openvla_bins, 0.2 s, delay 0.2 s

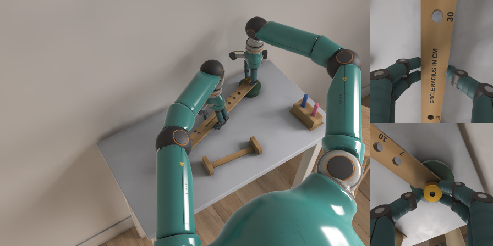R 242 -163 1450, 5 60 80, -3 -80 60, 21, tips 0 -20 145, 12 18 146, -12 19 146. L 97 -8 1370, 6 63 77, -75 -48 45, 32, tips 0 29 145, 12 -21 146, -12 -21 146. Base. Camera 1138, -5 -60 -80

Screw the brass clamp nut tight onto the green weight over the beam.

128 127 128 132 178 193 12 128 128 128 128 128 128 128 128 128 128 128 128 128 128 128 35 128 128 128 128 128 128 128 128 128 128 128 128
